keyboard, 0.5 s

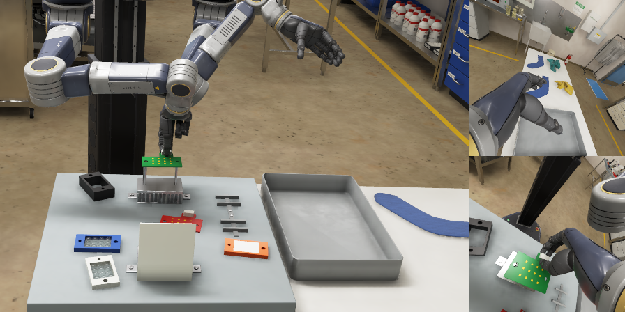R -102 703 1508, -1 99 -11, -13 11 99, 9, tips 15 35 124, 24 59 126, 6 60 125, -10 43 55, -22 42 51. L 266 470 1654, 29 51 -81, -93 -5 -37, 96, tips 15 12 123, 21 -106 124, 4 -106 125, -13 -107 122, -28 -104 102. Base. Camera 815, 4 42 91, 100 -10 0

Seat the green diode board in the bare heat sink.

R> a1 f9 x9 thumb -1 0 0
